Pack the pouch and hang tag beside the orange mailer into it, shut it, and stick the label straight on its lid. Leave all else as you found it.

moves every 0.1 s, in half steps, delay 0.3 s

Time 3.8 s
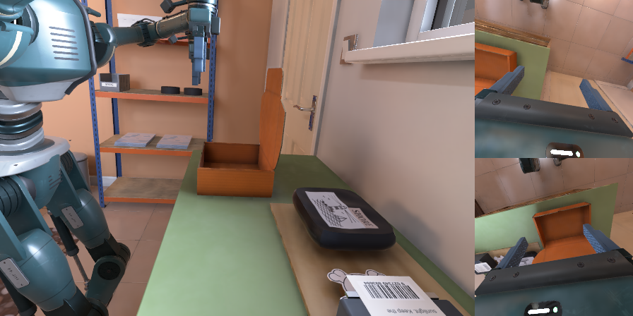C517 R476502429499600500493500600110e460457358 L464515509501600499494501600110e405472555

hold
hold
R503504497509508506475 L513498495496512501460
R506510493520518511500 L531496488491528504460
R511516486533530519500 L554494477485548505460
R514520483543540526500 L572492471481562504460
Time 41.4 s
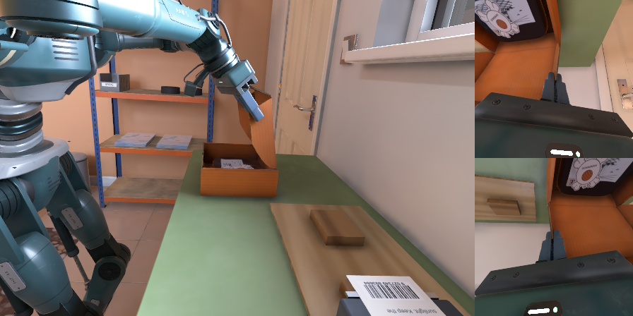C517 R513526407562576519465505593002e454485326 L509526469563577487525496597002e433477539

R463526508510524463500 L466530488496476462500
R458536503506510454500 L461538491502490455500
R457544501503500449500 L458546495505500450500
R459548501499494447500e497558516 L460552497507504448500e505570485
R463550500497494448500e497556524 L464554498509504451500e509570477
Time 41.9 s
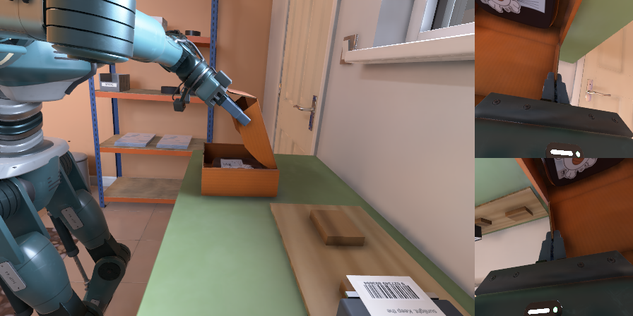C517 R507530409580560501502497600002e459491335 L502531465580560507488504599002e440483533

R469550501496496452500e496556528 L468552495508504455500e503582476
R477540503498496461500 L477544495506504462500e489582483
R483528502498498471500e492546519 L485532495504504474500e484564490
R491516504e492530508 L491516494503502488500e491534496
R497506503497500493500 L497506495
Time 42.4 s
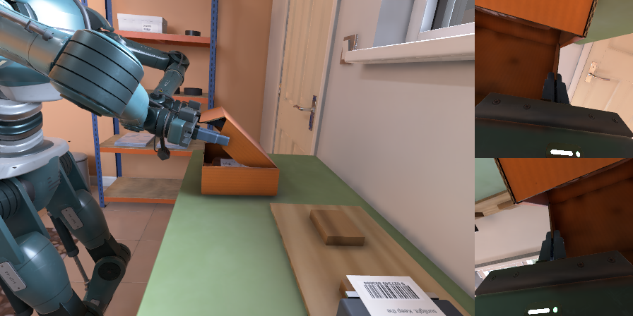C517 R497542409598518503498495600002e457507338 L493543465598518508491504599002e441502529

L501502496502502500500
L501502496
hold
R503500505498498500540
R501500504498500500540
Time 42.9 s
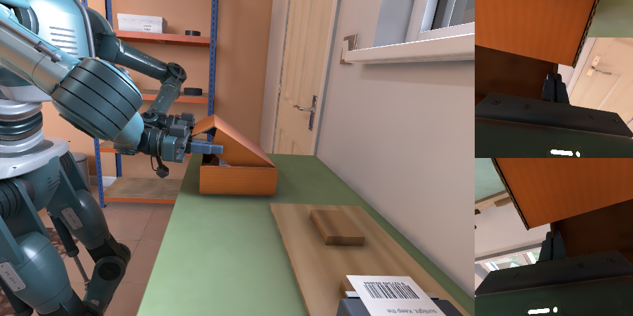C517 R494546408600505503497496600002e456513340 L490547465600505508492504600002e438511528

R501500504496500499540e496510499
R502500500497500497539
hold
hold
hold
